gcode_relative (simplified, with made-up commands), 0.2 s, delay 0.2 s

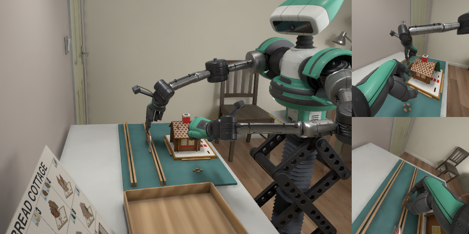R 637 -102 912, 20 -2 -98, -7 -100 0, 6, tips 15 32 125, 15 64 125, 7 44 67, -10 40 59, -21 40 54. L 468 140 966, -26 -64 -72, -72 63 -30, 26, tips 15 -18 124, 15 -75 126, 6 -44 74, -10 -40 66, -21 -39 59. Base. Camera 788 1154 1387, -20 -93 -32, -98 20 5

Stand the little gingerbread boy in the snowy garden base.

T1 G91 G1 X-0.9 Y-0.7 Z2.2 A0.0 B0.0 C0.0 S0.0
T1 M100 (middle) 0.1 1.0 -1.5
T1 M100 (ring) -0.9 0.7 -0.4
T1 M100 (little) -0.1 0.3 -1.1
T2 G91 G1 X0.0 Y0.0 Z0.0 A0.0 B0.0 C0.0 S25.8
